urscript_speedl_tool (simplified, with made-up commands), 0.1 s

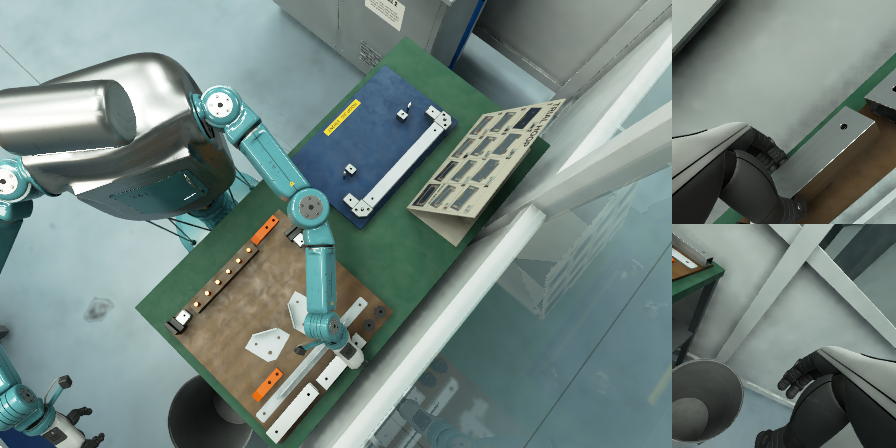R -615 1095 -268, 0 100 0, 50 0 -87, 53, tips 15 13 125, 21 81 125, 4 80 126. L 37 1170 -99, 0 100 1, -75 -1 67, 35, tips 15 -22 124, 21 -72 125, 4 -73 125. Base. Camera 1201, 0 97 23, 100 0 0

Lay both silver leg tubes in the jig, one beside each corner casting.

right: speedl(in_tool([-0.007, 0.013, 0.000, 0.00, 0.00, 0.09]), a=5)
right: rq_move(114)
right: set_thumb([0.000, 0.000, 0.000])
right: set_index([0.000, 0.000, 0.000])
right: set_middle([0.000, 0.000, 0.000])
left: speedl(in_tool([-0.004, 0.004, -0.032, 0.00, 0.00, 0.00]), a=5)
left: rq_move(202)
left: set_thumb([0.000, 0.000, 0.000])
left: set_index([-0.002, 0.015, -0.005])
left: set_middle([0.000, 0.015, -0.001])
set_base([0.000, 0.000, 0.00])
